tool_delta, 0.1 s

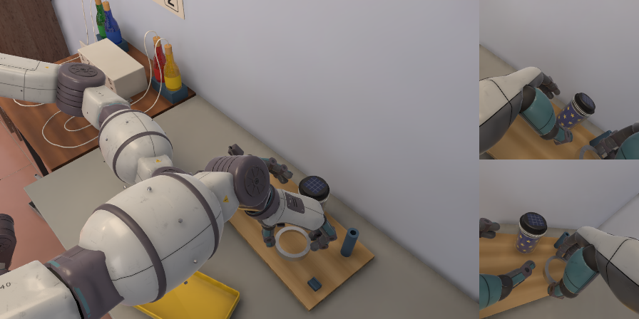R 107 719 439, -1 100 1, 100 1 3, 68, tips 22 14 154, 33 102 155, 9 102 154. L 87 721 560, 87 43 -23, -25 -1 -97, 91, tips 21 -2 153, 30 -114 155, 6 -114 154. Camera 809, 0 74 68, 100 0 0

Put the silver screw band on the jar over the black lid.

R507503448500500483485t501510500i499496500m500495500 L499501522500500500501t500500500i500500500m500500500
